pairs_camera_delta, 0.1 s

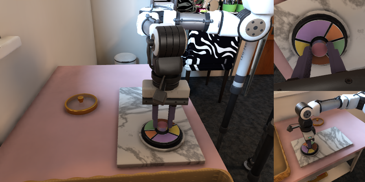R 70 86 542, 1 86 51, -100 -1 4, 28. Base. Camera 413, 0 -86 -51

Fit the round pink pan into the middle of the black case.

position x=+0 y=+3 z=+2 rotation rx=+0.1 ry=-0.3 rz=+0.4 grip=-10 | base forward=+0 left=+0 turn_left=+0.0
